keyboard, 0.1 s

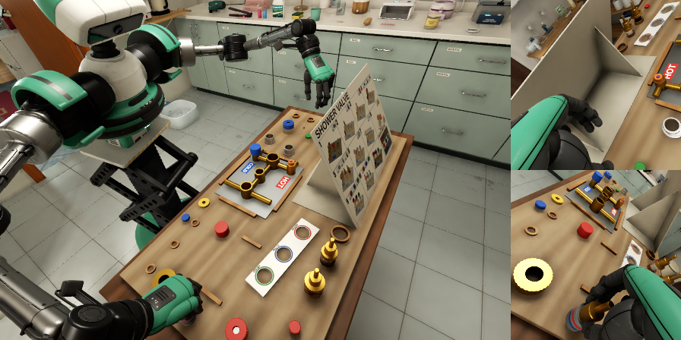R -193 532 164, -1 100 0, 58 0 81, 18, tips 15 29 124, 24 63 126, 6 61 125, -10 40 65, -21 39 59. L 162 418 756, 0 100 -1, -42 0 91, 47, tips 15 -16 125, 24 -78 125, 6 -78 125, -10 -40 66, -21 -39 60. Base. Camera 604, -6 69 72, 100 8 0

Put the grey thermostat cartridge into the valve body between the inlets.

R> e1 x16 thumb 1 2 0 index -1 -1 0 middle 0 -2 -1 ring 0 0 -1 L> x1
